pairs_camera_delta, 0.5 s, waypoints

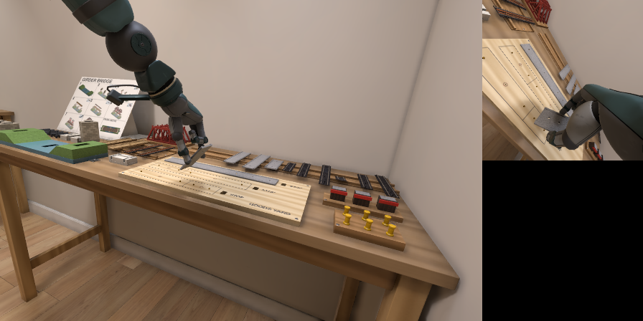R -104 -12 502, 20 96 17, 39 -24 89, 24, tips 16 19 124, 15 72 125, 6 44 68. Base. Camera 226, 8 -96 -27

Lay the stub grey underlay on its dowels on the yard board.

position x=+1 y=+31 z=+19 rotation rx=-0.5 ry=-1.2 rz=-0.6 grip=-15 thumb thumb_x=-1 thumb_y=+4 thumb_z=+0 index index_x=+0 index_y=-4 index_z=+0 middle middle_x=+0 middle_y=+0 middle_z=+0 | base forward=+0 left=+0 turn_left=+0.0
